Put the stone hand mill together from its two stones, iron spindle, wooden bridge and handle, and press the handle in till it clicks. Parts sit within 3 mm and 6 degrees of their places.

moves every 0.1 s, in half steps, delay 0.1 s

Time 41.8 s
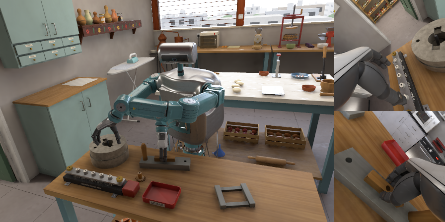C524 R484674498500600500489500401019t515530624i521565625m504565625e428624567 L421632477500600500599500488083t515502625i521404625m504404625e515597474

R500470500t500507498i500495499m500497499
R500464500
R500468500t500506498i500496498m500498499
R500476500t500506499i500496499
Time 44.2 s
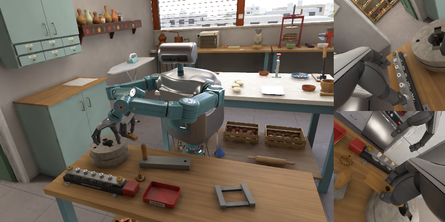C524 R432644516495600504437500422020t516529625i521565625m504565625e406607591 L421632477500600500599500488083t515502625i521404625m504404625e515597474

R396500535502524504500
R397498534501524502500
R402502533501524502500
R420520528502522504500
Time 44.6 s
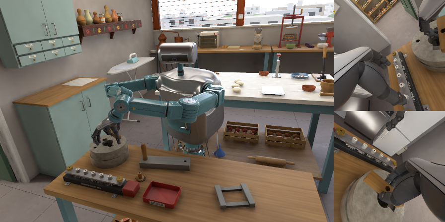C524 R413644522495600506426500432020t516529625i521565625m504565625e402607601 L421632477500600500599500488083t515502625i521404625m504404625e515597474

R444538519502520504500
R471542509501514502500t501506499m500498500
R490534503
R500518500499502503500
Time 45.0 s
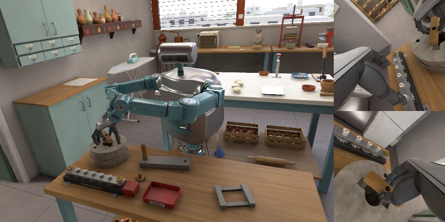C524 R403651526494600507419499442020t516529625i521565625m504565625e401611606 L421632477500600500599500488083t515502625i521404625m504404625e515597474

R502506499
Rt500504499i500498500m500499500
Rt500503499i500499500
Rt500502499
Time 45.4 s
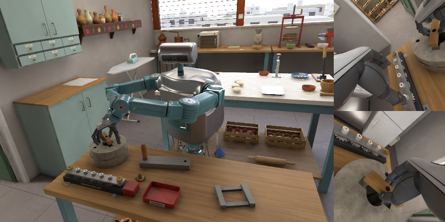C524 R403653526493600507418498442021t516529625i521565626m504565626e401612606 L421632477500600500599500488083t515502625i521404625m504404625e515597474

R498500501498498496500
R498502501494496494500e497496515
R499502503493496495500t500503499m500498499
R499502503494496497500t500505499i499497499
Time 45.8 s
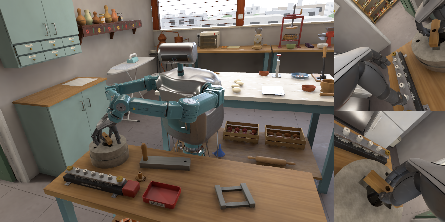C524 R402653526496600504419499441021t516529624i521565626m504565626e401612608 L421632477500600500599500488083t515502625i521404625m504404625e515597474

R500508500496498497500t500506499i499496499
R500512500t500507499i500495499m500497499
R500516500t500508499
R500516500t500507498i500496499
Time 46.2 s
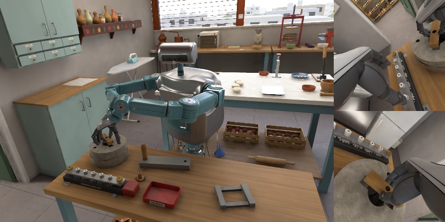C524 R402655526497600502420499440020t516529625i521565625m504565626e401613610 L421632477500600500599500488083t515502625i521404625m504404625e515597474

Rt500505498i500497499m500498499
Rt500504499i500498499
R500500500t500503499m500499499
Rt500505499i500497499m500498499
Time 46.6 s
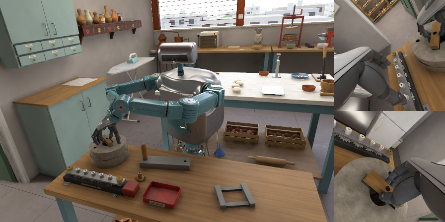C524 R402657526497600502420499440021t516529624i521565625m504565625e401614610 L421632477500600500599500488083t515502625i521404625m504404625e515597474

R500500500501500497500t500508498i499496499m500497499
R500502500505500493500t501510498i499495499
R499504503509500491500i500494499
R499506503505500493500
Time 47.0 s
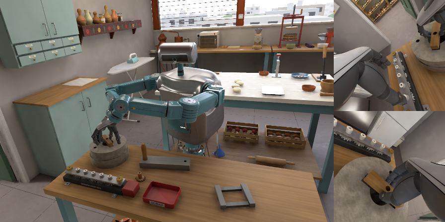C524 R403657526500600505420503440020t516530624i521565625m504565625e401614610 L421632477500600500599500488083t515502625i521404625m504404625e515597474

R500506500t500508498i500495499
R501504497t500506498
R503502496t500504499i500497499m500498499
R501502497497500499500t500503499i500498499
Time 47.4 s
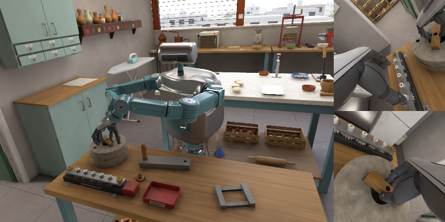C524 R403658526503600506420506440020t516529624i521565625m504565625e401614609 L421632477500600500599500488083t515502625i521404625m504404625e515597474

R497502499496500497500
R497502499495500498500t501505499
R498502501496500502500t501509498i500496499m500497499
R501504502496500505500t501511497i499494498
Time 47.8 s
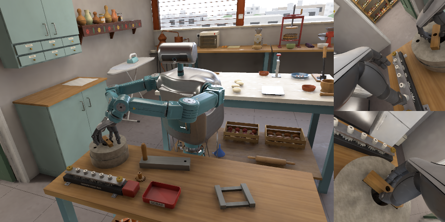C524 R402659526503600503420504440020t516529624i521565625m504565625e401615610 L421632477500600500599500488083t515502625i521404625m504404625e515597474

R502506504495500507500
R502508504
R501510502497500504500i500494499m500496499
R501510502
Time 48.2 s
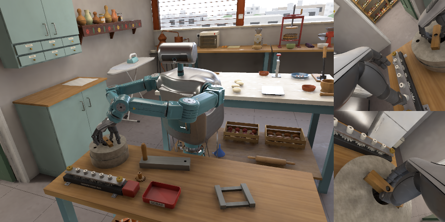C524 R403660526500600500420500440019t516530624i521565625m504565625e401616612 L421632477500600500599500488083t515502625i521404625m504404625e515597474

R501510502
R500506500t500509498
Rt500508498i500495499m500497499
Rt500507498
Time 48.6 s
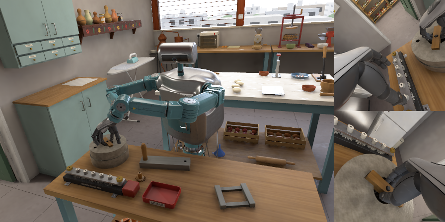C524 R403661526499600500420499440020t516529624i521564625m504564625e401617612 L421632477500600500599500488083t515502625i521404625m504404625e515597474

Ri500496499m500498499
Rt500505499i500497499
Rt500502500i500499500m500499500
Rt500499500i500501500m500501500
Rt500499500i500501500
Rt500498500i500502500m500502500
Rt500498500i500503500m500503500
Rt500496500i500504500m500505500
Rm500505500
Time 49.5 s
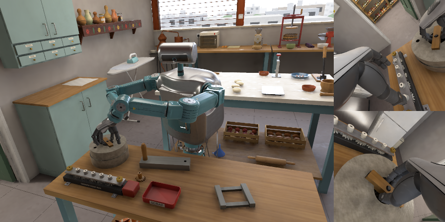C524 R403662526499600500420499440025t515527624i521567625m504566625e401617612 L421632477500600500599500488083t515502625i521404625m504404625e515597474

Rm500505501
Rm500505501
hold
Rm500505501
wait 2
R500486500t501499500 L504500495
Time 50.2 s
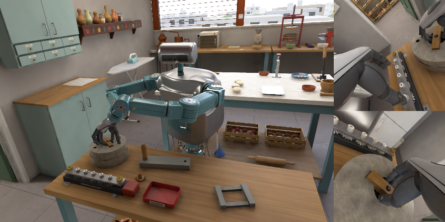C524 R403661526499600500420499440030t515524624i521570625m504569625e401617612 L421632477500600500599500488083t515502625i521404625m504404625e515597474

R500470500t501496500i500502500m499508502 L511500487
R500450500500494500500t500491500i500508500m500511501 L520500478
R505440497500484500500m500506500e494466506 L526500472
R518438492500474500500t499495500m501501499 L528500471
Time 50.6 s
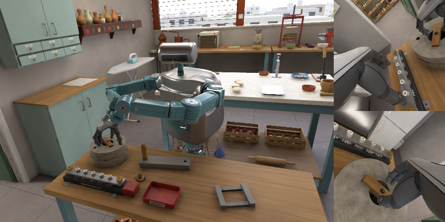C524 R403652526499600500423499436046t516517624i521577625m504580626e400612612 L425632473500600500599500488083t515502625i521404625m504404625e519598471

R535442485500468500500 L528500471
R557458475500466500500 L521500477
R576474468500464500500 L515502485
R584484465502464499500 L507502492
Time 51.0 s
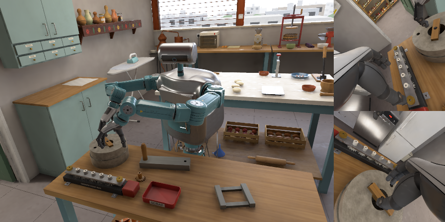C524 R412643523499600499439499421048t515516624i521578625m504578625e400608611 L429632468500600500599500488083t515502625i521404625m504404625e522598469

R587488463502464499500e510490456
R589490463499464498500
R589490463499464498500
R589490463500464500500
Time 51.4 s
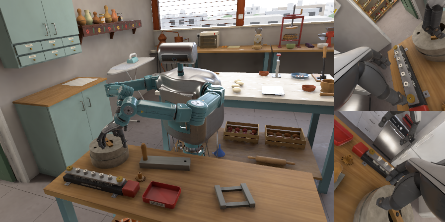C524 R431641515499600499462499408048t515516624i521578625m504578625e402607601 L429632468500600500599500488083t515502625i521404625m504404625e523598469

R589488463500464500500 L500500500
R590490464501464497500
R584494465501464497500e526494447
R562512472500466500500e519502464
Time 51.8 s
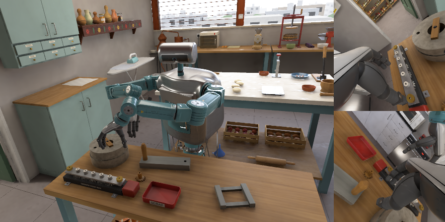C524 R452639506500600500491500400048t515516624i521578625m504578625e409606586 L430632468500600500599500488083t515502625i521404625m504404625e523598469

R540530482500470500500
R521538493499480498500
R506534499499490498500
R500520500
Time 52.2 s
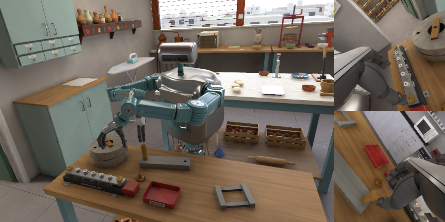C524 R458644504500600500506500400048t515516624i521578625m504578625e410609583 L429632468500600500599500488083t515502625i521404625m504404625e523598469

hold
hold
hold
R497512499
R498526496500502500500
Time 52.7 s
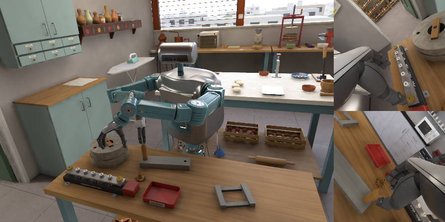C524 R458646504500600500507500400048t515516624i521578625m504578625e410610584 L429632468500600500599500488083t515502625i521404625m504404625e523598469

R498538496
R499544498
R498548501
R500548500
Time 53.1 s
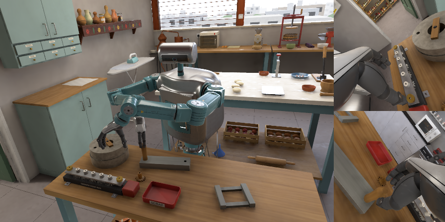C524 R457653503500600500506500400048t515516624i521578625m504578625e410615584 L429632468500600500599500488083t515502625i521404625m504404625e523598469

R500546500
R500544500
R500538500
R500532500e499512503
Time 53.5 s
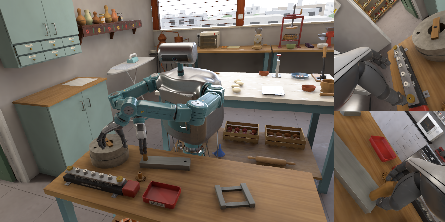C524 R457663503500600500506500400048t515516624i521578625m504578625e411621585 L429632468500600500599500488083t515502625i521404625m504404625e523598469

R500518500
hold
hold
Rt500507500i500494500m500495500
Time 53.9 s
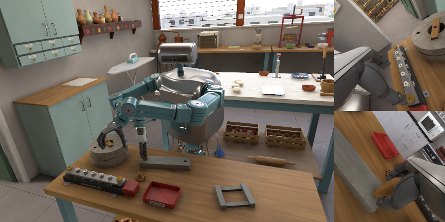C524 R457667503500600500506500400048t515516624i521578625m504578625e411622586 L429632468500600500599500488083t515502625i521404625m504404625e523598469

Rt500512500i500489500m500489500
Rt500512500i500488500m500488500
Rt500503500i500498500m500499500
Rt501513497i500492498m500497499
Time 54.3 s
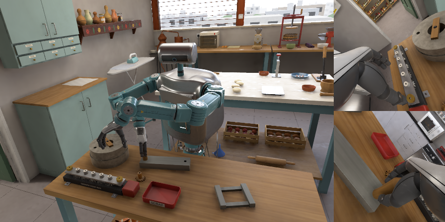C524 R457667503500600500506500400028t515525624i521568626m504569625e411622586 L429632468500600500599500488083t515502625i521404625m504404625e523598469

Rt502524492i499484495m500492497
Rt503531487i499478492m500488496
Rt503528488
Rt503525490i499481493m500491497
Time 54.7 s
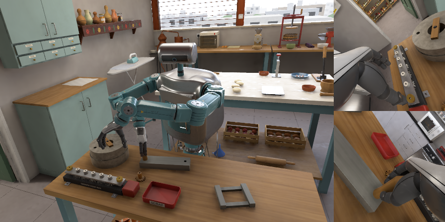C524 R457667503500600500506500400019t515532623i521565625m504566624e411622586 L429632468500600500599500488083t515502625i521404625m504404625e523598469

Rt502517494i499485495m500494498
Rt502515495i499487496
Rt501513496i500488497m501495499
Rt501512496i500489497m501496499
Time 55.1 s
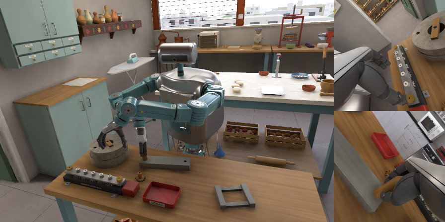C524 R457667503500600500506500400019t515531623i521566625m504566625e411622586 L429632468500600500599500488083t515502625i521404625m504404625e523598469

R500494500t501511497i499490497
R500482500t501510497i499492498m500497499
R500466500
R500454500
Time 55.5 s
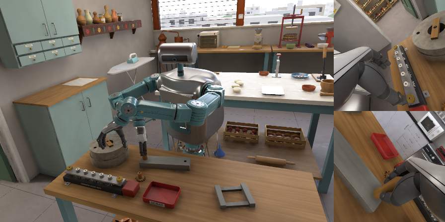C524 R457665503500600500506500400020t515530624i521565625m504566625e411620585 L429632468500600500599500488083t515502625i521404625m504404625e523598469

R500452500
R500462500
R500474500
hold
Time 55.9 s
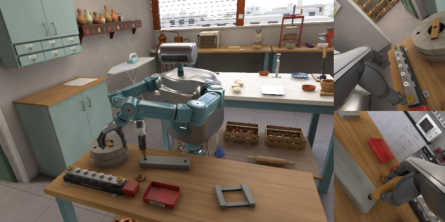C524 R457657503500600500506500400020t515530623i521565625m504566625e410617585 L429632468500600500599500488083t515502625i521404625m504404625e523598469

hold
R500500500
hold
R500490500
R500474500
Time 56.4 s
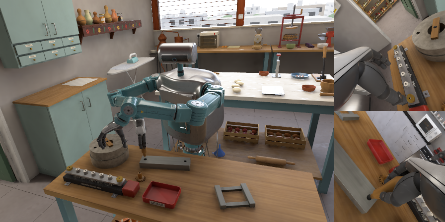C524 R457655503500600500506500400020t515530623i521565625m504566625e410616585 L429632468500600500599500488083t515502625i521404625m504404625e523598469

R491450500498500501500
R477426504e490456510
R451422511497500499500e481454528
R424434515497500499500
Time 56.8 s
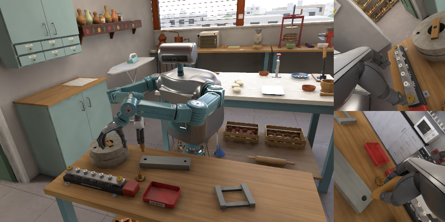C524 R454643504499600499506499400020t515530623i521565625m504566625e408608587 L430632468500600500599500488083t515502625i521404625m504404625e523598469

R402456517
R392478519498500501500
R388492520t502513497i499489497m500496499
R389496522498500501500t502515495i499488496m500495498
